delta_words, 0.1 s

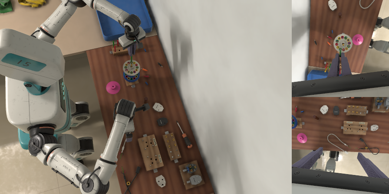R -16 1203 315, 0 100 0, 19 0 -98, 128. L 1 1242 728, 0 100 0, -82 0 -57, 7. Base. Camera 1514, 6 93 36, 100 -6 0

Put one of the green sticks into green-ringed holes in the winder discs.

R right 0 L right 1 down 10 tipaway 0 close 7 B500500500
